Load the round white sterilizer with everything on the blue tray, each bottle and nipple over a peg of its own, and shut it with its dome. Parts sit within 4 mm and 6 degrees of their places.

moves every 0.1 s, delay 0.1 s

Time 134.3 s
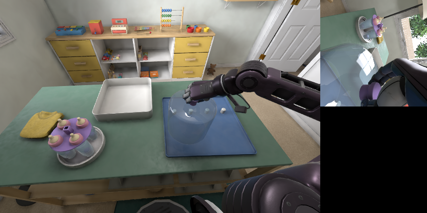C547 R536588342498587550400500496024t513521604i517557605m504559605r489552602l477554592e612557283 E476547

R499485500e500484500
R498485499e500483500
R498484499e500483500
R499484499e500483500
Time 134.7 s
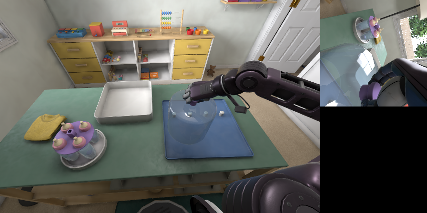C547 R536588342498587550400500496024t513521604i517557605m504559605r489552602l477554592e612557283 E476547

R499484500e500483499
R499484500t499510497e500483499
R499483499e500482500
R499482499e500482499
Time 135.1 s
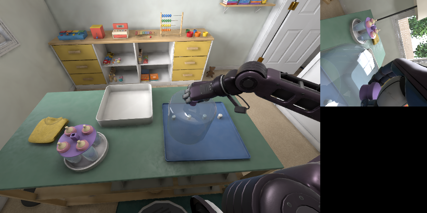C547 R536588342498587550400500496024t513522604i517557605m504559605r489552602l477554592e612557283 E476547

R499483499e500482499
R498487499e500482499
R498493499e500487499
hold
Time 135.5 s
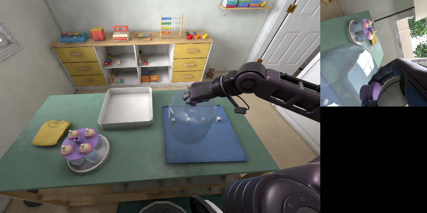C547 R536589342498587550400500496024t512522604i517557605m504559605r489552602l477554592e612557283 E476547

R499500500
hold
hold
hold
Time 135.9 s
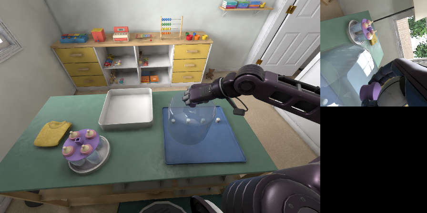C547 R536590342498587550400500496024t512522604i517557605m504559605r489552602l477554592e612557283 E476547

R488494498500499500500
R476489497500498500500
R462487497500496500500t501510498i500493499m499496499
R451489496500494500500
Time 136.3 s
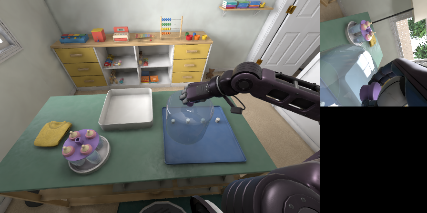C547 R532588341497587550400500494024t512522604i517557605m504559605r489552602l477554592e610557287 E476547

R445491495500492500500
R443493494500492500500
R443493493500491501500
R443494493500490501500e460487540
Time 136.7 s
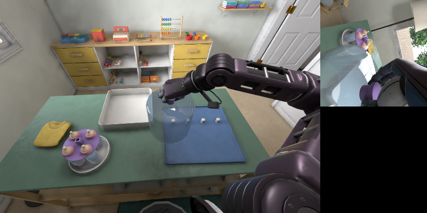C547 R511584339493587549401500485024t513522604i518557606m503559605r489552602l477554592e599553304 E476547

R443495492500490501500e456486537
R444495492500490501500e454488533
R444495491499489501500e452490529
R444495491500489501500e450490525
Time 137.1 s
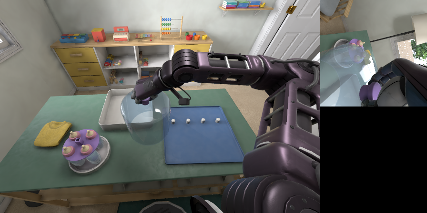C547 R488582336485587547404499471024t513522604i518557606m503559605r489552602l477554592e581549320 E476547

R444495492500489501500e450492521
R444495491500489501500e449492517
R444495491500489501500e447493513
R444495491500490501500e447493509
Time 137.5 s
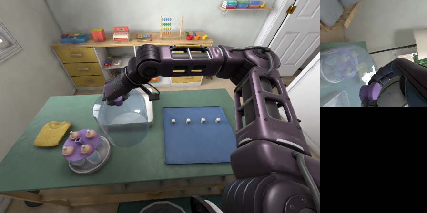C547 R464580333478588543410498456024t513522604i518557606m503559605r489552602l477554592e560546329 E476547

R445495491500490501500
R445495490500490501500
R445496490500491501500
R445497490500492501500
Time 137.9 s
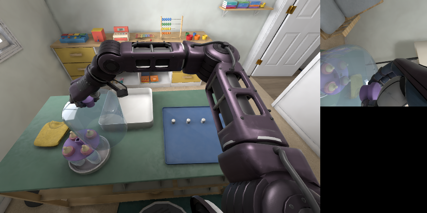C547 R441578329472588538418498443024t513522604i518557606m503559605r489552602l477554592e537545332 E476547

R445498491500492501500
R446502491500493501500e446502486
R457512492501495501500
R470522494
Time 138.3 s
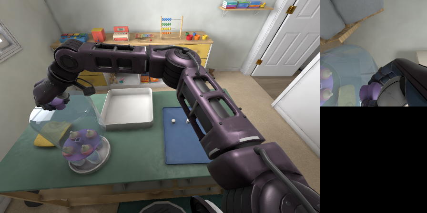C547 R419577325467588534425497434024t513522604i518557606m503559605r489552602l477554592e515547328 E476547

R485527498501499501500
R496524500
R501516500
R501506499500500500500
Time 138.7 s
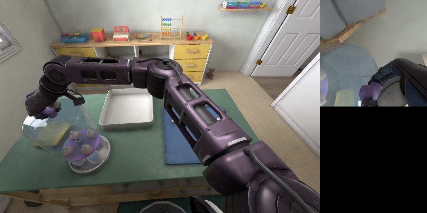C547 R410587324466588533426497432024t513522604i518557606m503559605r489552602l477554592e507553325 E476547

hold
hold
hold
hold
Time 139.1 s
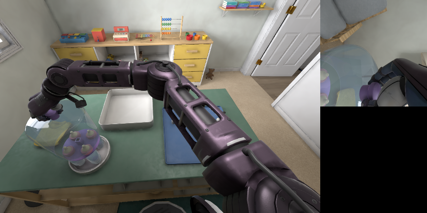C547 R410589324466588533426497432024t513522604i518557606m503559605r489552602l477554592e507554325 E476547

hold
R502499498
hold
hold
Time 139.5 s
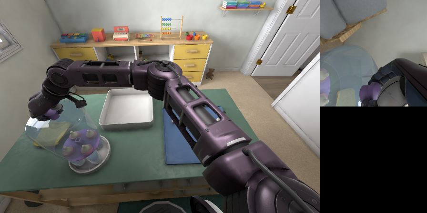C547 R410588324466588533426497432024t513522604i518557606m503559605r489552602l477554592e507554325 E476547

hold
R500503499
R500507499499500499500t500509498i500492498
R500511499
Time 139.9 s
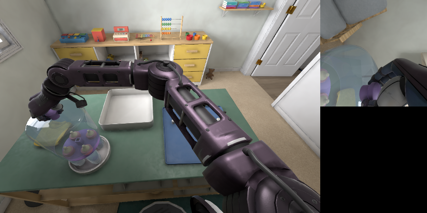C547 R411589324466588533426497432024t513522604i518557606m503559605r489552602l477554592e507554325 E476547

R501514498499500499500
R501519498
R501522498499500500500
R500527499e500511499
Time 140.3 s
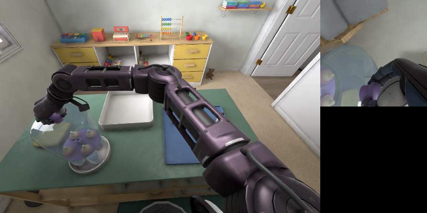C547 R411594324467589532426497433024t513521604i518557606m503559605r489552602l477554592e507558325 E476547

R500529499e499511499
R500532498e499511499
R500531498e499513499
R500526499e498513498
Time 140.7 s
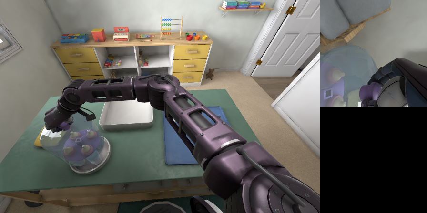C547 R411607324467589531426496433024t513521604i518557606m503559605r489552602l477554592e507564325 E476547

R500522499
R500519498
R500516498
R500511499
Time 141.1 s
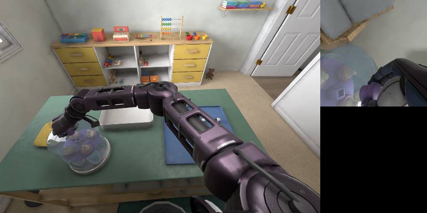C547 R411616324467589531426496433024t513521604i518557606m503559605r489552602l477554592e506570324 E476547

R500508499
R500506499
R500504499
hold
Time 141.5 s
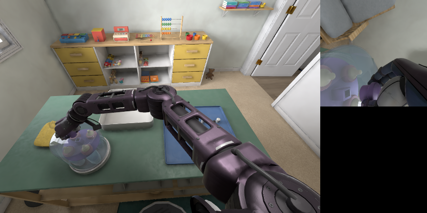C547 R411620324467589531426496432024t513521604i518557606m503559605r489552602l477554592e506573323 E476547

hold
hold
R500501498
R500502498
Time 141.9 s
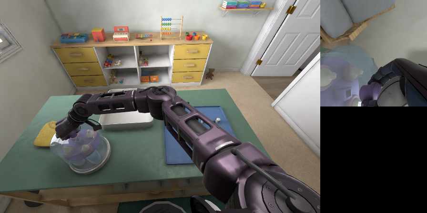C547 R411621324467589531426496433024t513521604i518557606m503559605r489552602l477554592e506573323 E476547

R500504498
R500505499
R500506499
R500505499
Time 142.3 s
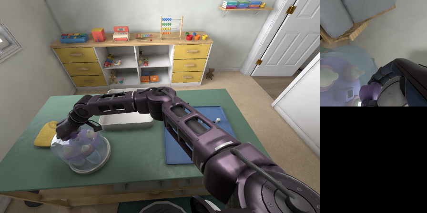C547 R411622324467589531426496433024t513521604i518557606m503559605r489552602l477554592e506574322 E476547

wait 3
R500501499t500505499i500496499m500498499
Rt500499500i500499500m500499500
Rt500498500i500502500m500502500r500502500l500502500
Rt500496500i500504500m500504500r500505500l500505500
Rt500490500i500512500m500510500r500512500l499515500
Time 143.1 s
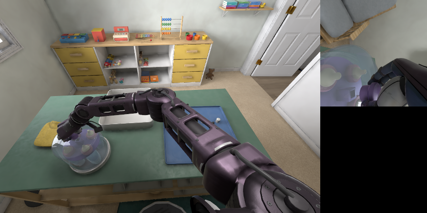C547 R411624324467589531426496433026t512520604i518558606m502559606r489552602l477554592e506575322 E476547

Rt500479500i500522499m500517500r500525501l498524498
R500501499t500481500m501517500l500519498
Ri499511499m501512499r500516500l502510498
Rl502504498
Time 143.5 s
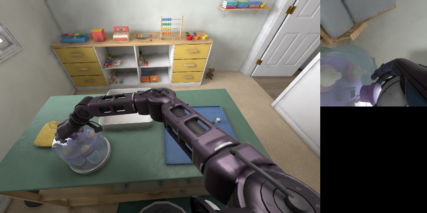C547 R411624324467589531426496433062t512502605i518578605m503576606r489575603l475577591e506575322 E476547

Rm500502500l500503499
R500496499
R500486499
R502475498
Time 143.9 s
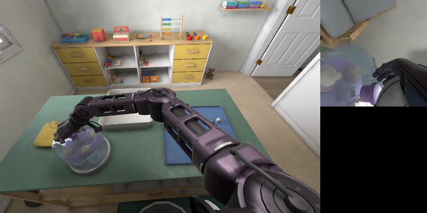C547 R411623324467589531426496433071t512497604i517581605m503581605r489581603l477581590e506574322 E476547

R506467495e507473509
R512465492
R519469489
R520476488
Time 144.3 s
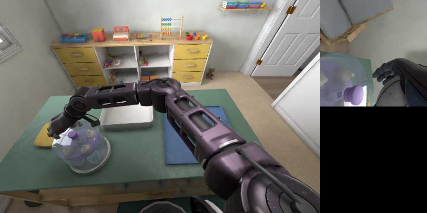C547 R414611322467589532426496433071t512497604i517581605m503581605r489581603l476582589e510566326 E476547

R517483489
R511490492
hold
R501500498500500499500
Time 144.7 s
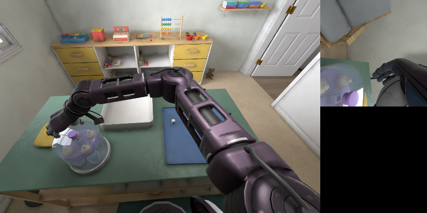C547 R420603318467589532426496433071t512497604i517581605m503581605r489581603l476582589e516560329 E476547

hold
hold
hold
hold
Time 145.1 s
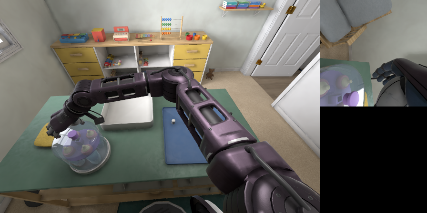C547 R421603318468589531426497433071t512497604i517581605m503581605r489581603l476582589e516560329 E476547

R499501499
hold
hold
hold
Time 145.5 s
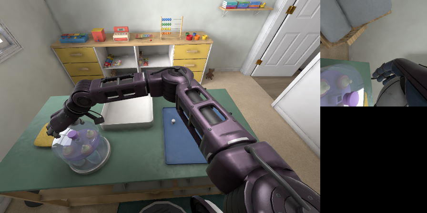C547 R421603318468589531426497433071t512497604i517581605m503581605r489581603l476582589e516560329 E476547

hold
hold
hold
hold
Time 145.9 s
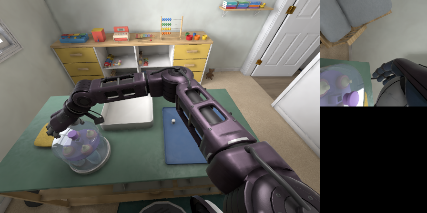C547 R421603318468589531426497433071t512497604i517581605m503581605r489581603l476582589e516560329 E476547

done
